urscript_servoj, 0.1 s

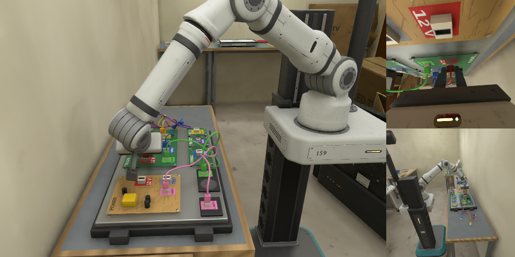R joints 65 53 85 -44 73 -39, 155 -555 74, -74 2 -67, -1 -100 -1, 20. Torso joints 550. Base. Camera 873 -448 468, -91 4 -41, 5 100 -1
servoj([1.1362, 0.9323, 1.4920, -0.7661, 1.2730, -0.6794])
rq_move(209)
set_torso([0.550])
set_base([0.000, 0.000, 0.0000])

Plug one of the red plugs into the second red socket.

servoj([1.1357, 0.9333, 1.4877, -0.7650, 1.2785, -0.6805])
rq_move(177)
set_base([0.000, 0.000, -0.0001])
